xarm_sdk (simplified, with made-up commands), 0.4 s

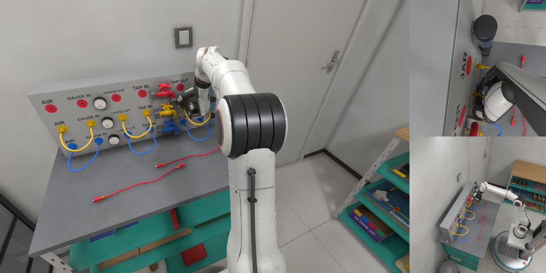R 765 -87 138, 54 64 -55, -12 -59 -80, 0, tips 20 53 155, 26 79 156, 9 64 89, -14 61 80, -31 59 73. Base. Head -23 38. Camera 20 121 586, 72 -31 -62, -40 -92 0
arm.set_servo_cartesian([764.9, -86.7, 137.8, -124.8, -14.0, -30.6])
arm.set_gripper_position(0)
arm.move_thumb(19.8, 52.8, 154.6)
arm.move_index(26.0, 79.0, 156.1)
arm.move_middle(9.1, 63.6, 89.3)
arm.move_ring(-14.3, 60.8, 80.0)
arm.move_little(-31.2, 59.1, 72.8)
base.move(0.0, 0.0, 0.0)
head.move(-23.5, 38.5)

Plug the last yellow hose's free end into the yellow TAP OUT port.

arm.set_servo_cartesian([764.7, -84.9, 137.3, -125.1, -14.5, -29.8])
arm.set_gripper_position(30)
arm.move_thumb(25.8, 47.3, 154.6)
arm.move_index(25.3, 86.2, 156.9)
arm.move_middle(9.1, 62.0, 99.2)
arm.move_ring(-14.2, 58.3, 88.8)
arm.move_little(-29.9, 55.9, 83.2)
